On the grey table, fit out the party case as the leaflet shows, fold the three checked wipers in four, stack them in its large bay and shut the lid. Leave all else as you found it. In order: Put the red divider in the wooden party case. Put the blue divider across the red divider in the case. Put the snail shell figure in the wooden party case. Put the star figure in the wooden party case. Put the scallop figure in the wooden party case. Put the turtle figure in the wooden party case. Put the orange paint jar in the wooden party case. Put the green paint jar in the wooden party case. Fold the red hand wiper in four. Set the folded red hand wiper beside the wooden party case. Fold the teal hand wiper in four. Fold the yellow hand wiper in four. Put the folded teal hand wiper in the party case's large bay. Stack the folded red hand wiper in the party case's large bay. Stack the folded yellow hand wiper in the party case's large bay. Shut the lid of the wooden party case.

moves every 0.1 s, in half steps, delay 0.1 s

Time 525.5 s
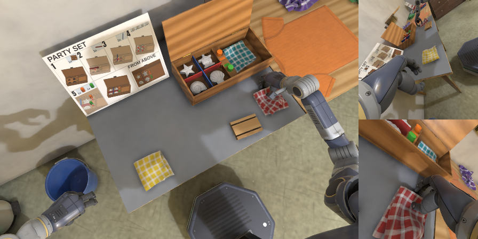C572 R595732362501600497461503592029t515526624i524570625m506569625r490540566l479539559e650707282 L423692239509599510431513429029t514475624i524431625m507431625r490460566l479461559e450671170

R503500497t501507499i500497500m500497500r500501498l500500499
R503500497t500503500i500496500m500496500r500501500l500499500
R503500495497500499500i500496500r500500501l500500501
R503500495t500502500i500499500m500499500r500500501l500500501
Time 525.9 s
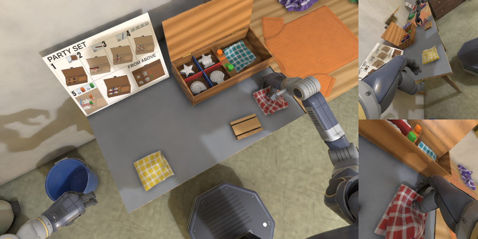C572 R595732362501600497461503592021t515530624i524567625m506566625r490540565l479539559e651707282 L423692239509599510431513429029t514475624i524431625m507431625r490460566l479461559e450671170

Rt501508498i500497499m500497499r500500498l500501498
R503500497498500501500t501514496i499494498m500494498r500500497
R501500497497500499500r500500497l501500497
R501500497497500499500r500500497l501500498
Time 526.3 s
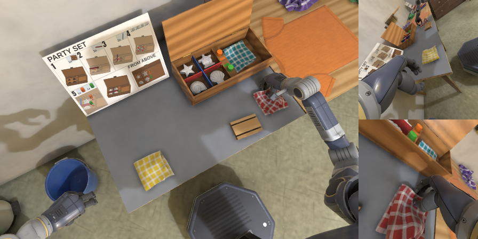C572 R596732361502600496461505592010t516537622i523562624m506562624r490540564l479540558e651707282 L423692239509599510431513428029t514475624i524431625m507431625r490460566l479461559e450671170

Rt500503499i500498500m500498499r500500497l501500498
R504498499498500501500i500498500m500498499r500500497l500500498
Rr500500497l500500498
Rt500503500i500497500m500497500l500500498
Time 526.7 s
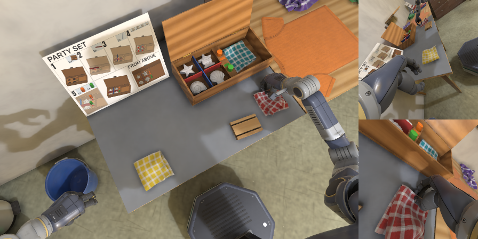C572 R596732361503600494461507592001t516543621i523559624m506559623r491540561l479540555e651706283 L423692239509599510431513428029t514475624i524431625m507431625r490460566l479461559e450671170

R499500498r499501497l500501498
Rt500504499l500501498
Rt500506498i500496499m500496499l500501498
Rr500501499
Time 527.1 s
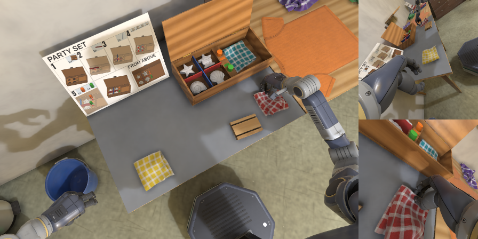C572 R596732361503600494461507592000t516543622i523558624m507558624r490541557l478541552e651706283 L423692239509599510431513429029t514475624i524431625m507431625r490460566l479461559e450671170

Rm499495498l500501499
Ri499496499r500502499
hold
Rm500495498
R502498499
R503492497t501507498
R503486497
R503476495502500499500
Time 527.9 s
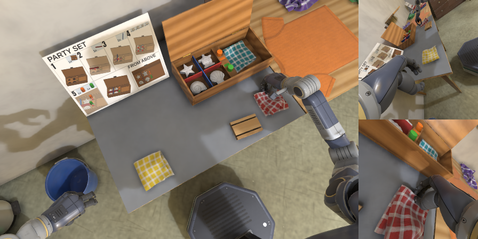C572 R596731361503600494461507592000t516543622i523558625m506557624r490543556l478542551e651706283 L423692239509599510431513428029t514475624i524431625m507431625r490460566l479461559e450671170

R503470495i499495498m500495498
R504468494503500501500
R504468492
R505468490503498501500
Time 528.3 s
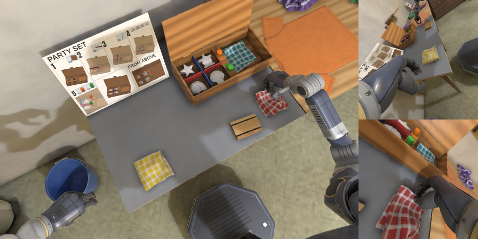C572 R596726360503600495461505592000t516543622i523558624m506558625r490543556l478542551e652705284 L423692239509599510431513429029t514475624i524431625m507431625r490460566l479461559e450671170

R505468488504498501500
R507468489505500503500
R505468490e511490501
R505472490503498501500e511488503
